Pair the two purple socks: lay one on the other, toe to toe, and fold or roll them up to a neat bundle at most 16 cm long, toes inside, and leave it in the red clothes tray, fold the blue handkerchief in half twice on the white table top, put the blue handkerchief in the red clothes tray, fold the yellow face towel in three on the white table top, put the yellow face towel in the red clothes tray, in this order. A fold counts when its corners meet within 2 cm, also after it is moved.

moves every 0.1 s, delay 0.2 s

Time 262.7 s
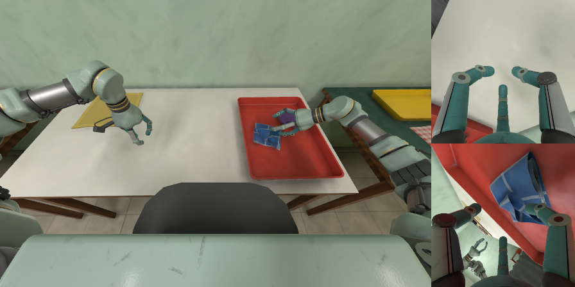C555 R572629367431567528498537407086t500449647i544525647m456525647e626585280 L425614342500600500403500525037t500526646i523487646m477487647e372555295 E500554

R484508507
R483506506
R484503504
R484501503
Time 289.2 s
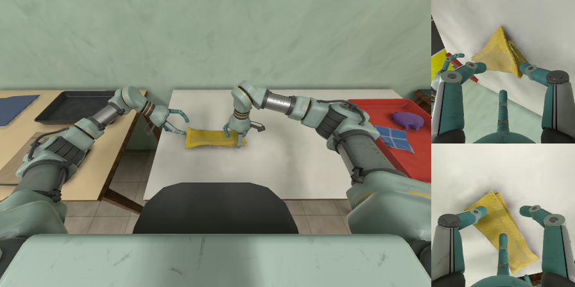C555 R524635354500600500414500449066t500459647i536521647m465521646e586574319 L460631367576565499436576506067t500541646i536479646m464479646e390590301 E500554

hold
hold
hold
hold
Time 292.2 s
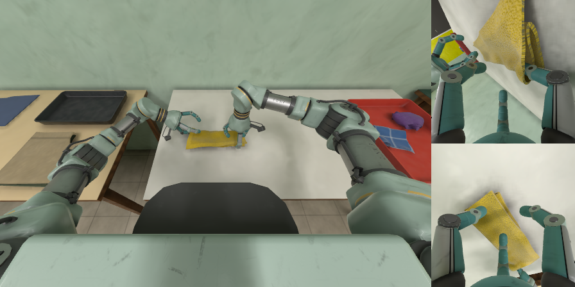C555 R524635354500600500414500449066t500459647i536521647m465521646e586574319 L476635371585553502447585499067t500541646i536479646m464479646e400598304 E500554

hold
hold
L500499499t500500501
L499499499
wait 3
L500494497501500498500t500501500
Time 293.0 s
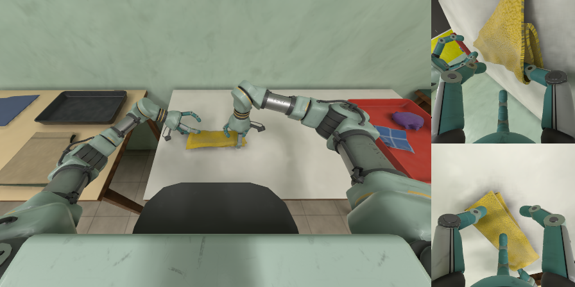C555 R524635354500600500414500449066t500459647i536521647m465521646e586574319 L476635371585553502447585498066t500541647i536479646m464479646e400598304 E500554

L499489494501500495500
L499485491501500493500
L498483489500500492500e495507491
L499481487500500492500e494507491
L498481486500500493500e493507490
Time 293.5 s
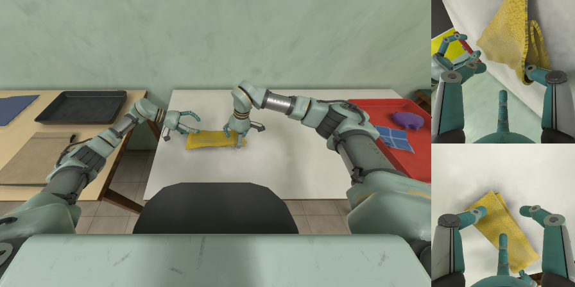C555 R524635354500600500414500449066t500459647i536521647m465521646e586574319 L475633370587550502450587499067t500541647i536479646m464479646e399599302 E500554

L498482484500500493500
L498483483500500494500
L499485482500500495500
L499486483500500496500
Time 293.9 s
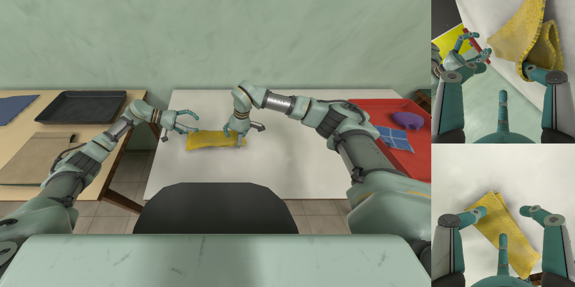C555 R524635354500600500414500449066t500459647i536521647m465521646e586574319 L475626365591542502458591499067t500542647i536479646m464479646e394601297 E500554

L500490488
hold
hold
hold
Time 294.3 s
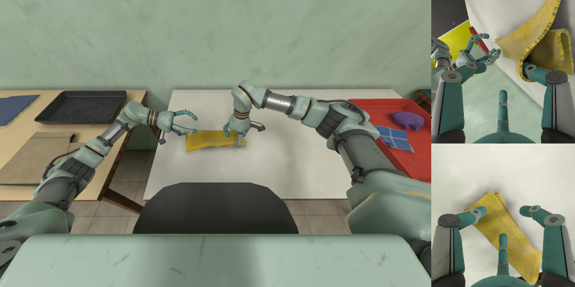C555 R524635354500600500414500449066t500459647i536521647m465521646e586574319 L474623361592538503462593499067t500542647i536479646m464479646e392602294 E500554

L501499498t500495499i497502500m503502500
L501499496t500487499i490506500m510506500
L501498494501500501500
L501498492t500488500i490506500m510506500
L501497490500500502500t500489500i490506500m510506500
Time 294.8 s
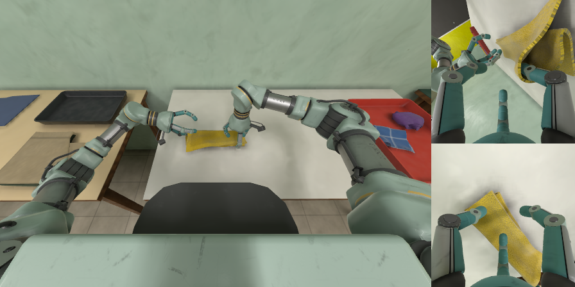C555 R524635354500600500414500449066t500459647i536521647m465521646e586574319 L474622360593538502462593499059t500537647i533481646m467481646e392602294 E500554

L502496488500500502500t500490500i490506500m510506500
L502495486500500503500t500497499i496502499m504502499
L502495485500500503500t500498500i498501500m502501500
L502495484500500503500t500499500i498501500m502501500
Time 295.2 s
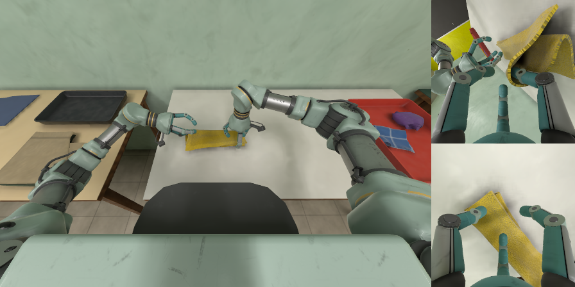C555 R524635354500600500414500449066t500459647i536521647m465521646e586574319 L474622357592539503461592499031t500522646i521488647m479488647e390602292 E500554

L502495484500500503500t500495499i494504498m506503498
L502495484500500503500t500499500i499501500m501500500
L502496484500500503500t500496499i496502498m504502498
L502498485t500502501i502499501m498499501
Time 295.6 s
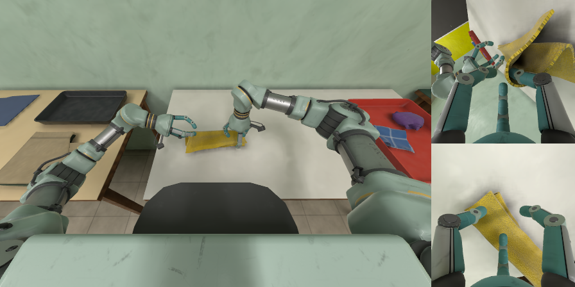C555 R524635354500600500414500449066t500459647i536521647m465521646e586574319 L475621353591542503458591499024t500519646i517490646m483490646e387601290 E500554

L502500486500500503500t500498499i497501499m502502499
L501502488t500495498i494504498m506504498
L501503489t500492497i491505496m509505496
L500502491500501501500t500502501i503499502m497498502
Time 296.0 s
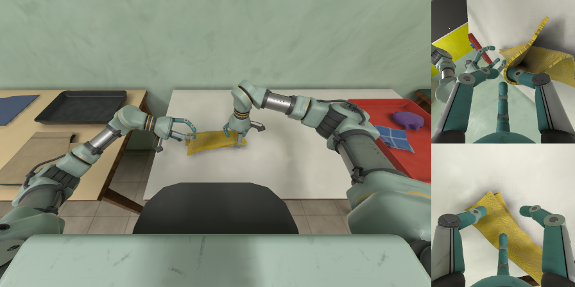C555 R524635354500600500414500449066t500459647i536521647m465521646e586574319 L475621348589545503455589499019t500518646i515491645m485491645e384600287 E500554

L500501494500501501500
Lt500507502i507496503
L501499498500500501500t500503501i503498501
hold
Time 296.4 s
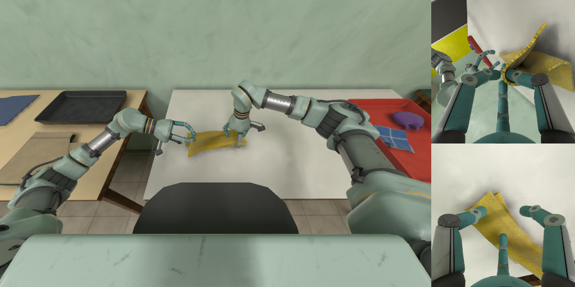C555 R524635354500600500414500449066t500459647i536521647m465521646e586574319 L475622345588547502453589499019t500518646i515492646m485491646e383600286 E500554

hold
Lt500499500
hold
Li499500500m501501500
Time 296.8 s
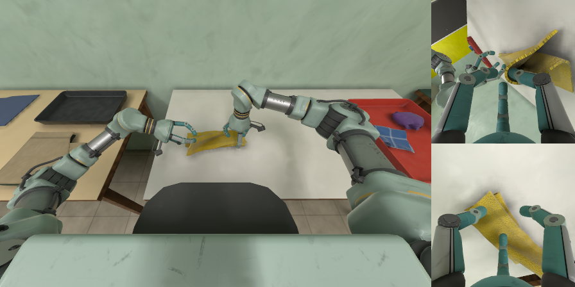C555 R524635354500600500414500449066t500459647i536521647m465521646e586574319 L475622345588547502453588499023t500520647i517491646m483490647e383600286 E500554

Lt500495500i496502500m504503500
L500500500500500501500
L500501501500500502500t500495500i496503500m505503500
L500502501500500503500t500495500i496503500m505502500
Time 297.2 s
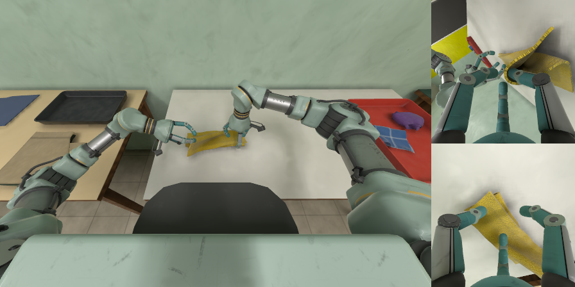C555 R524635354500600500414500449066t500459647i536521647m465521646e586574319 L475622345588547502453588499018t500517647i515491647m485492647e383600286 E500554

L501502501500500503500t500495500i496503500m505502500
L501501501500500503500t500495500i495502500m505503500
L501501501500500503500t500494500i495502500m505503500
L501500501500500503500t500494499i495503499m506504499
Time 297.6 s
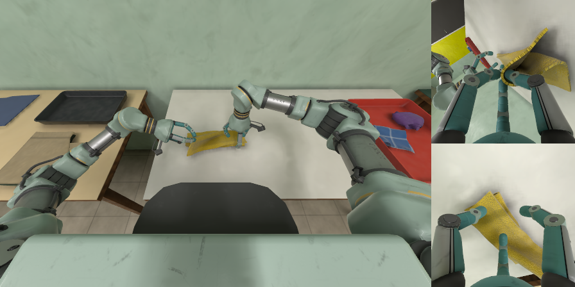C555 R524635354500600500414500449066t500459647i536521647m465521646e586574319 L475623346587550502450587499008t500512647i510494647m490494647e383599287 E500554

L501500500t500496499i494504499m507505499
L501499500500500502500t500498498i494505499m503503498
Li493505499
Li493505498
